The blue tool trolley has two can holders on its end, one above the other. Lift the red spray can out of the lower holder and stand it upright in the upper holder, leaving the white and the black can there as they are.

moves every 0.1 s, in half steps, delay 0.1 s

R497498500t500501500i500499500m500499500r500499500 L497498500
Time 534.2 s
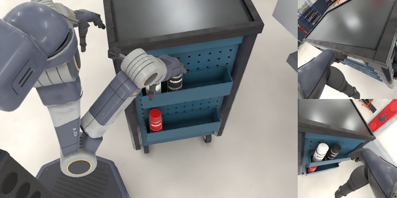C557 R499676383499600503554498584096t515488623i521606624m504606625r487607622l472604602e442679328 L440682439506600502452505412096t515512623i521394624m504394625r487393622l472396602e364678394

R497504500502502503500t500505501i500495501m500495500r500495500l500497502
R500512500507502507500i500494501 L496500498
R503522500514504512500t500505501i500495501m500495500r500495500l500497502 L493500497
R504532502517508517500t500504501i500498500m500499500r500497500l500497502 L493498497
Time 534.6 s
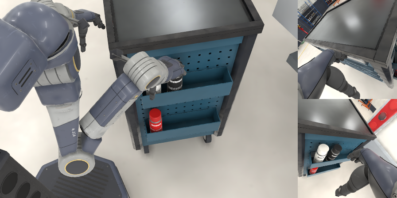C557 R500679384494599508556496583092t515493624i521599625m504601625r488601622l472601604e440678327 L440683439506600502452505412096t515512623i521394624m504394625r487393622l472396602e363678394

R505538504520510520500t500509501i500496500m500499500 L492498499
R505542504524510523500t500503500i500499500m500499500r500499500 L487500499
R505544504524510523500t500506501i500498501m500497500 L484500499
R505544504522510524500t500496499i500502500m500498500 L486498498
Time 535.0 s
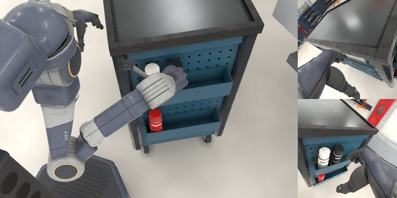C557 R500687385480595523562494579084t515499625i521597626m504600625r488599622l472598606e436677324 L438683439506600502452504412096t515512623i521394624m504394625r487393622l472396602e363679393

R506544505524510523500 L484498499
R506544505524510523500 L482500498
R505544504524510523500t500498500 L482500498
R503544505524510523500 L482498498
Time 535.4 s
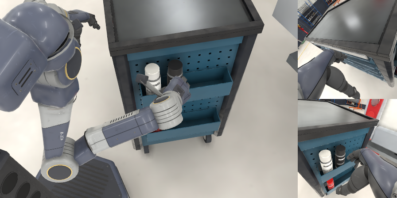C557 R502696387466585540568492573088t515496624i521598626m504598625r488599622l472598606e432676324 L435683439506600502452505412096t515512623i521394624m504394625r487393622l472396602e360679392

R503546505522510524500 L482498498
R505546507523510525500 L480500497
R503546505522510524500 L483500497
R503544505524510523500 L484498499
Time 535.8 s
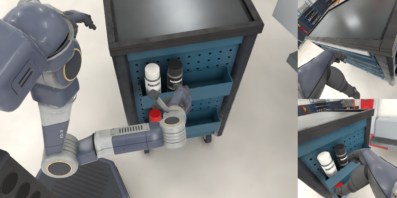C557 R502706389455569557575494566088t515495624i521598626m504598625r488599622l472598606e431677327 L431683439506600502452505412096t515512623i521394624m504394625r487393622l472396602e358680391

R503546505524510523500 L484498499
R503546505522510524500 L486500498
R503546505521510522500 L488500497
R503544505520510520500 L490498497
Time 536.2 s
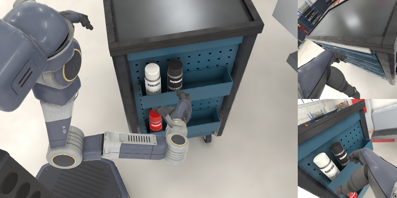C557 R503715391450549571580497559088t515495624i521598626m504598625r488599622l472598606e433679333 L429683439506600502452505412096t515512623i521394624m504394625r487393622l472396602e356680390

R502536503516508518500 L492498499
R500524503512504513500
R498512501507502507500
R498502501 L496500498
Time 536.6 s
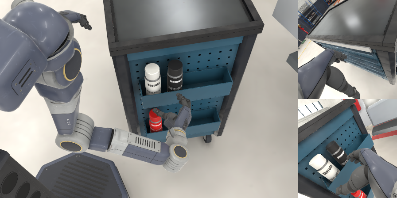C557 R504722393448534579584500555088t515495624i521598626m504598625r488599622l472598606e438681347 L428682439506600502452505412096t515512623i521394624m504394625r487393622l472396602e355680390

hold
hold
hold
hold
hold
